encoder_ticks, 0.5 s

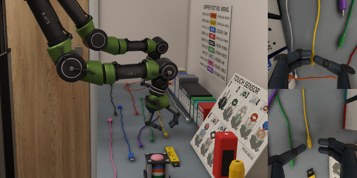R joints -10 17 75 6 -112 9, 579 -121 31, 35 6 -94, 94 2 35, 27, tips 0 -23 130, 12 21 131, -12 21 131. L joints 22 29 60 -15 -112 -23, 582 453 47, 23 9 -97, -97 1 -23, 2, tips 0 10 126, 12 -9 130, -12 -10 130. Torso joints 750. Base. Camera 393 -1533 527, 4 97 -23, 100 -4 1
1932,2247,2906,2113,778,2147,27,0,-23,130,12,21,131,-12,21,131,2300,2381,2731,1876,774,1784,2,0,10,126,12,-9,130,-12,-10,130,750,0,0,2048

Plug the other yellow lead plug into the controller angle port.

1931,2456,2505,2118,737,2154,27,0,-23,130,12,21,131,-12,21,131,2300,2379,2735,1876,772,1783,0,0,1,120,12,-1,126,-12,0,125,750,0,0,2048
